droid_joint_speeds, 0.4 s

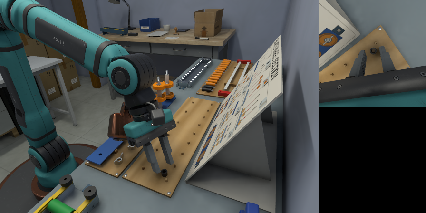R joints 5 -2 111 -10 50 -154, 697 -87 36, 34 -16 -93, -44 -90 0, 31. Camera 869 -404 397, -41 77 -49, 90 43 -6

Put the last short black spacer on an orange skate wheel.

[0.00, 0.01, 0.03, -0.01, -0.05, 0.01, 0.72]
